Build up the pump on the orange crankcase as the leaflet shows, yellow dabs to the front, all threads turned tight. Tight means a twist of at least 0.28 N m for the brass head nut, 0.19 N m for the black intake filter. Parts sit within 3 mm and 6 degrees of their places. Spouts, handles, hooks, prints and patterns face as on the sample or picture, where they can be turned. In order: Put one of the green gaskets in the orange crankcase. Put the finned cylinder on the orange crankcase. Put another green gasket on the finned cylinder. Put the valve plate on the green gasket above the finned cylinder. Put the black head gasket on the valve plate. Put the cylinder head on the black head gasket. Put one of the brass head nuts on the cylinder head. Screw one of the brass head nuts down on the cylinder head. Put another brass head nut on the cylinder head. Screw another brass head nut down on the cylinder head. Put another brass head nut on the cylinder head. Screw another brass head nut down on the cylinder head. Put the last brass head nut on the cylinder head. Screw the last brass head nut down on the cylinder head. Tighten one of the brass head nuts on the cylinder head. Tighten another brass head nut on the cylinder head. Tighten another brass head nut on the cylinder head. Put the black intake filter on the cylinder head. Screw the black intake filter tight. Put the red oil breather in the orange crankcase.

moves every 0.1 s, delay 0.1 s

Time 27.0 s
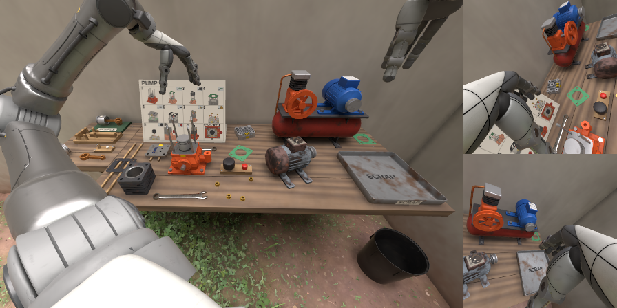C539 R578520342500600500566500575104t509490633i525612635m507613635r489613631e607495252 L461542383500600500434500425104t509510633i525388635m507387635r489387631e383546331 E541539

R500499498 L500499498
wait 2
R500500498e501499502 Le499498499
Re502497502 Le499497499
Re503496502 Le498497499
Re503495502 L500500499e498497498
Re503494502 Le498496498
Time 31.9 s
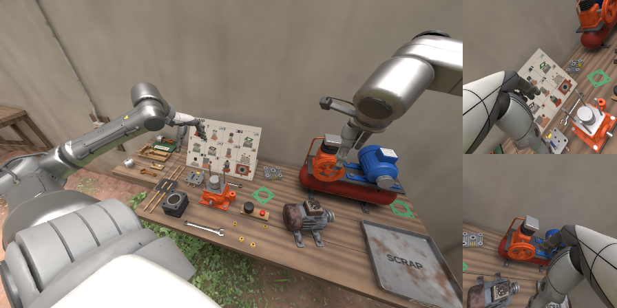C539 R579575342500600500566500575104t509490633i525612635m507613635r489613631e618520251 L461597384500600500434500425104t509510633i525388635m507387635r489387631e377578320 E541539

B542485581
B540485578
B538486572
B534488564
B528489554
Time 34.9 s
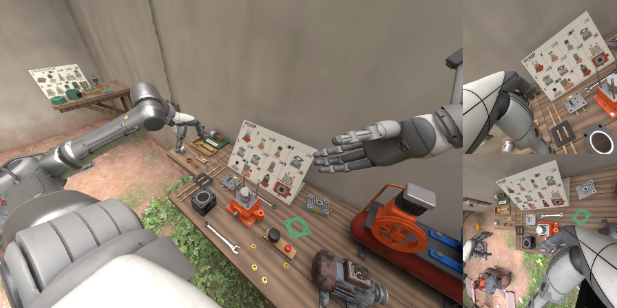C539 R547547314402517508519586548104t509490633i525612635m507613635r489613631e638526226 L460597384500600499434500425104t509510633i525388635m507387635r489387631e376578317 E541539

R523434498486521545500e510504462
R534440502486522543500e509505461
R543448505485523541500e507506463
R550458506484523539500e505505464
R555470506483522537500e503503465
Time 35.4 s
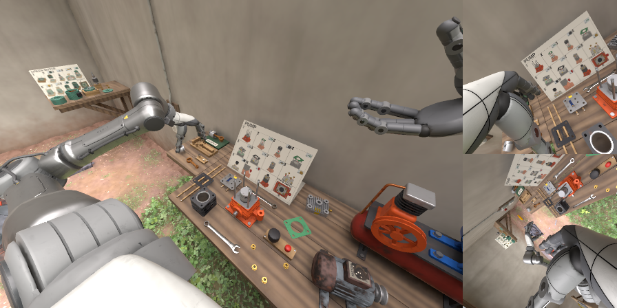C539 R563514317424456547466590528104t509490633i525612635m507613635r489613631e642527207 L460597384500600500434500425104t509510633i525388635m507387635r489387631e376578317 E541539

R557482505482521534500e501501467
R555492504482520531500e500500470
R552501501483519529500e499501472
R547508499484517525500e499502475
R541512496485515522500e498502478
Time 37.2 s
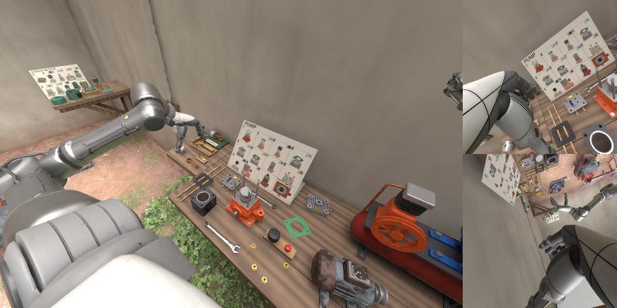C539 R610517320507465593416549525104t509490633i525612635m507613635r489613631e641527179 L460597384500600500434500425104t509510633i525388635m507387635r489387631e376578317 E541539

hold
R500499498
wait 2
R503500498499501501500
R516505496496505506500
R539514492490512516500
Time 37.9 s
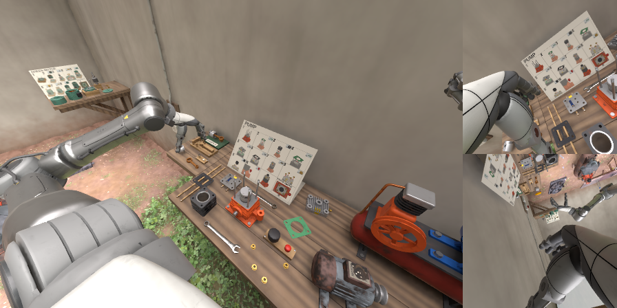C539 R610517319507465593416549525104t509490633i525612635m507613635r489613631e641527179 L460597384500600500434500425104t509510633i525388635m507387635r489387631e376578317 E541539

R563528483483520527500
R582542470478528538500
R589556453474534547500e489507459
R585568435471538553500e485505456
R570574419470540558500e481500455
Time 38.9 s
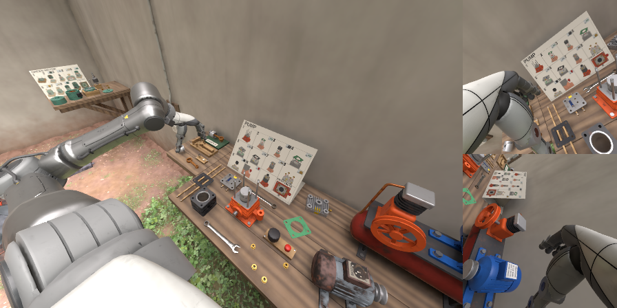C539 R664573262537589526470485594104t509490633i525612635m507613635r489613631e625525144 L460597384500600500434500425104t509510633i525388635m507387635r489387631e376578318 E541540

R482513456486519527500
R487505474491511517500
R494501488495505508500
R498500496
hold
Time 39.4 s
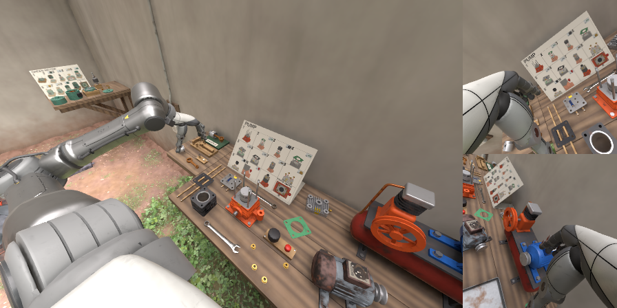C539 R657580241500600501504499600104t509490633i525612635m507613635r489613631e619520138 L461597384500600500434500425104t509510633i525388635m507387635r489387631e376578318 E541539

hold
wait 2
R499499500
hold
R499499500
hold
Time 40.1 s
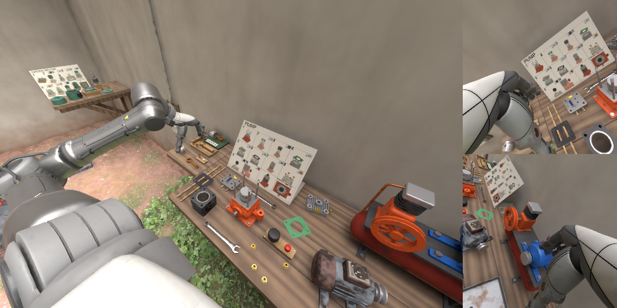C539 R656580241500600500504500600104t509490633i525612635m507613635r489613631e619520138 L460597384500600500434500425104t509510633i525388635m507387635r489387631e376578318 E541539

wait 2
E493502
E471507
E438514
E404521
E381526
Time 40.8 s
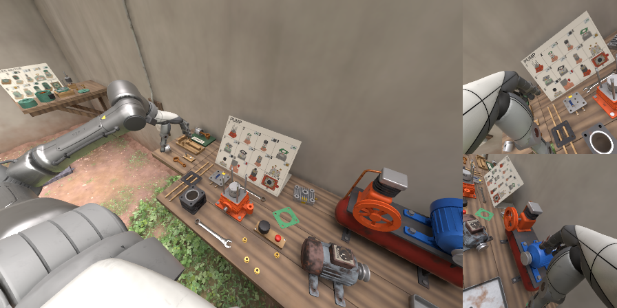C541 R653579263500600500490500600104t509490633i525612635m507613635r489613631e630519156 L440596378500600500445500417104t509510633i525388635m507387635r489387631e365577301 E533541

E377528
E393524
E426517
hold
hold
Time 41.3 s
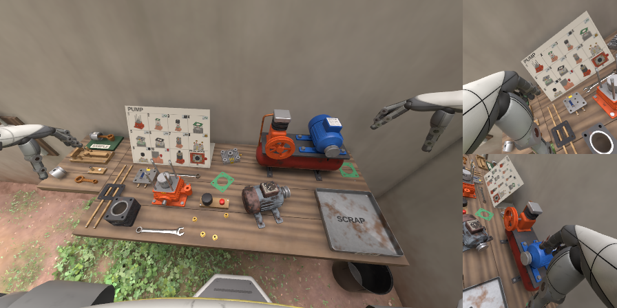C548 R613577339500600500440500580104t509490633i525612635m507613635r489613631e649517235 L371594328500600500496500400104t509510633i525388635m507387635r489387631e347575223 E502548

hold
hold
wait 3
Ri499500500m500497500
Ri497500500m499479497r499486501
Ri494500500m499449481r499458493
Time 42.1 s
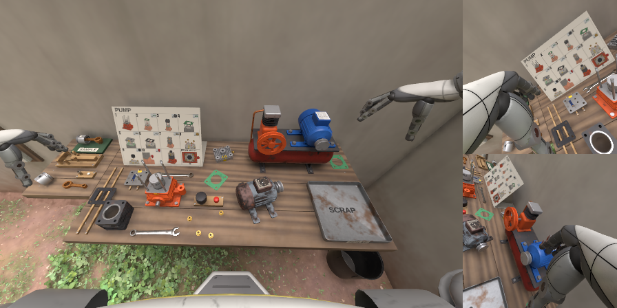C549 R609577343500600500438500578104t509490633i524612635m506610635r489613631e648517241 L368594323500600500499500400104t509510633i525388635m507387635r489387631e347574218 E500549

Ri493500500m500441455r500435464
Rm501460451r501449445
Rm501486466r502475454
Rm501499488
Rm500500496r501499493
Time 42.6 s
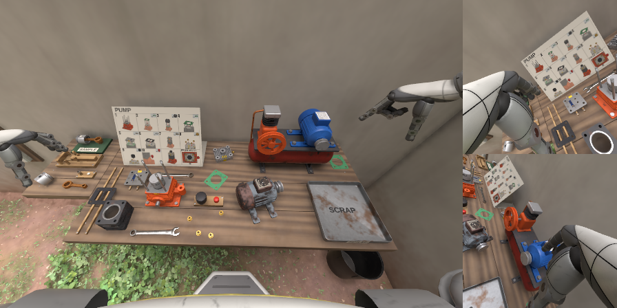C549 R609577343500600500438500578073t509490633i517611635m506547582r489543578e648517241 L368594323500600500499500400104t509510633i525388635m507387635r489387631e347574218 E500549

Rt500503501i499499500r500501495
R505500505500501500500t501506501i499496501 L507501502500503500500
R513501513500503500500t501509500i499493500 L518503506500506500500
R523502525500505500500t502510500i500493500 L529505511500510500500
R530504534501507500500t501510500i500493499 L537506515500513500500
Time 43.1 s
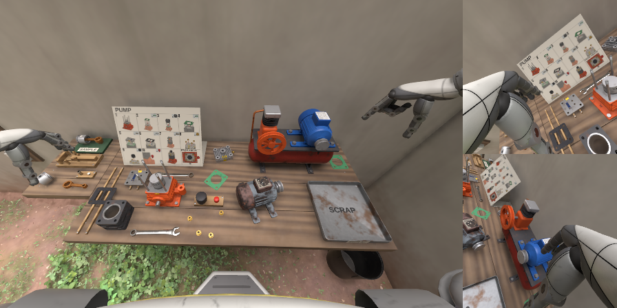C549 R613577347500600500440500580061t510498634i516603636m506547580r489544572e649518243 L373595325500600499494499400104t509510633i525388635m507387635r489387631e347574220 E500549

R535507540501508500500t502510498i500492499 L543507517500515500500
R536511541501509500500t502510495i500491496 L547508519501516500500
R535517540501509500500t502510491i500490492 L549508519501517499500
R534524537502509500500t502510490i500490490 L549508519501517499500
R530532533502509499500t502510493i500491492 L549508519501517499500e502500544
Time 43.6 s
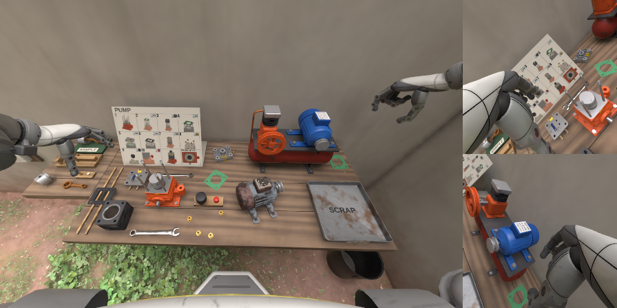C549 R630583367499600500452499588037t513515627i516588630m506547580r489544572e650530257 L395599334499600499467499406104t509510633i525388635m507387635r489387631e344568233 E500549

R526540529501509499500t502509497i501491496 L549508519501518499500e506510548
R520546523501508499500t500502503i501496500r500500499 L549508520501518499500e510518550
R516552517502509499500t499494502i500499499 L549509520501518499500e514523551
R510554510502509499500t499495500i500497500 L549508520500517499500e518526552
R506557504502509500500t500500497i500497499 L549508519500517499500
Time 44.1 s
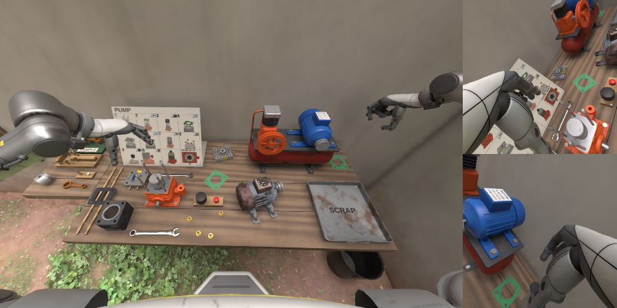C549 R641606379499600502466498594028t514519625i517579624m506547580r489544571e649543268 L420604344499600500440499420104t509510633i525388635m507387635r489387631e348572257 E500549

R503556502502508500500t501504498r500500501 L546507518501516499500
R500557500502509499500t501505499 L540507515501514499500
R499557499501509499500 L532506512501511499500
R498557498501509500500i500499500 L525504509501509499500
R499557498501508500500t501515497i503485495m500500498r500500498 L516502505501506499500
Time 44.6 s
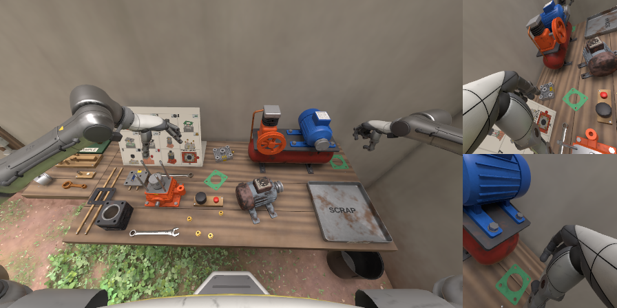C549 R642635381499600503480497598022t515523622i517576623m506547580r489544572e648556270 L440608353499600500422499437104t509510633i525388635m507387635r489387631e358582279 E500549

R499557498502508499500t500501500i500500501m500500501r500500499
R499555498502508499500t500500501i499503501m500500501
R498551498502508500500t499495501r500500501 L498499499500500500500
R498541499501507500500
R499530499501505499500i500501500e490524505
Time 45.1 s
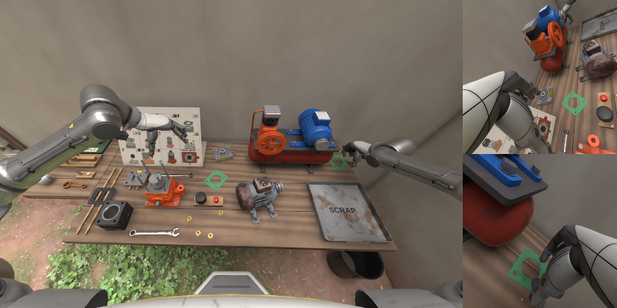C549 R642663381499600504494496600019t516526622i517575624m506547580r489544571e643575273 L443608354500600500420500440104t509510633i525388635m507387635r489387631e361583282 E500549

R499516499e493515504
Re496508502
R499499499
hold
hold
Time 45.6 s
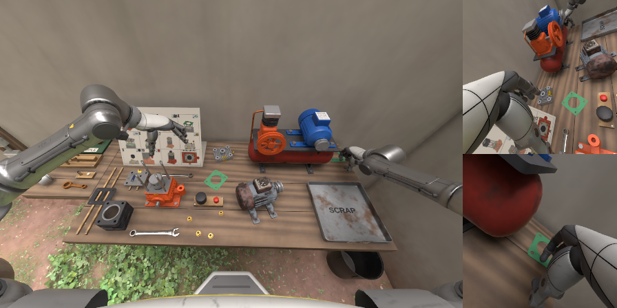C549 R642670381500600505497495600019t516526622i517576624m506547580r489544571e641582273 L443608354500600500420500440104t509510633i525388635m507387635r489387631e361583282 E500549

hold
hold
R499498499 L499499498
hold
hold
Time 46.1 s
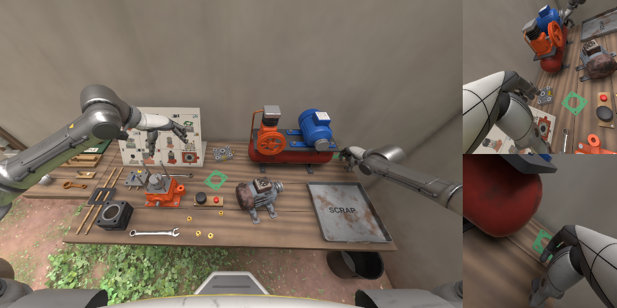C549 R642670381500600505497495600019t516526622i517576624m506547580r489544571e641583273 L443608354500600500420500440104t509510633i525388635m507387635r489387631e361583282 E500549

L499499499
hold
R499495499
R499485499
R499476499
R499474499
R499479499
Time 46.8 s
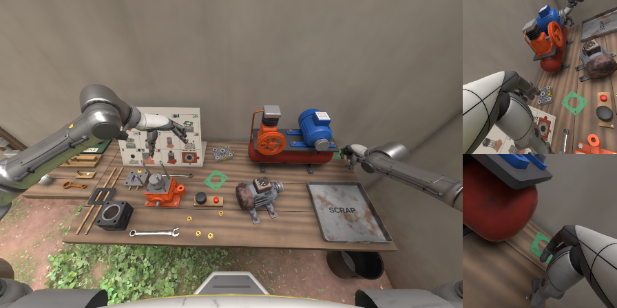C549 R642665381500600505497495600019t516526622i517576624m506547580r489544571e642580272 L443608354500600500420500440104t509510633i525388635m507387635r489387631e361583282 E500549

R499488499
hold
hold
hold
B505498499
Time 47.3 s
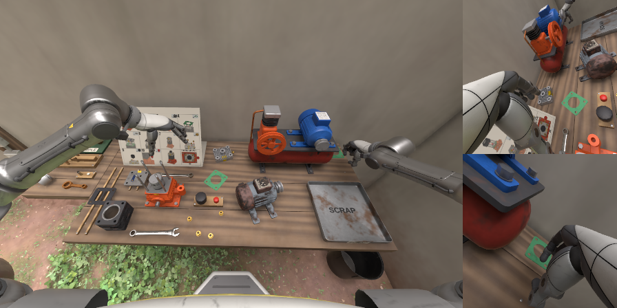C549 R642660381500600505497495600019t516526622i517576624m506547580r489544571e644576271 L443608354500600500420500440104t509510633i525388635m507387635r489387631e361583282 E500549

B516494497
B529489495
B535486494
B533486495
B523490496
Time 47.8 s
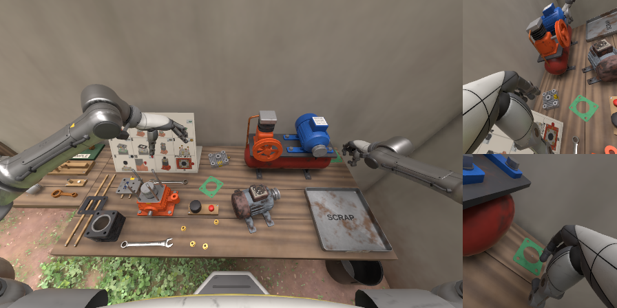C549 R642660381500600505497495600019t516526622i517576624m506547580r489544571e643577270 L443609354500600500420500440104t509510633i525388635m507387635r489387631e360583280 E500549

hold
hold
hold
hold
hold
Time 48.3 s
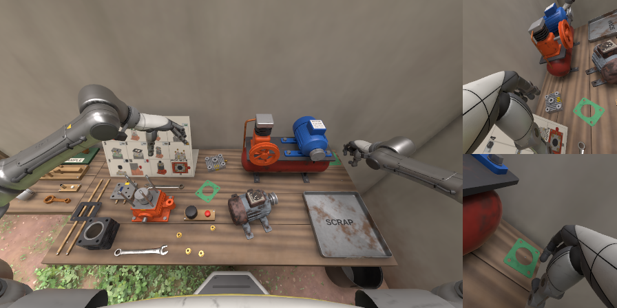C548 R642659381500600506497494600019t516526622i517576624m506547580r489544571e645576272 L443608354500600501420500440104t509510633i525388635m507387635r489387631e361583283 E500549

hold
hold
hold
hold
hold
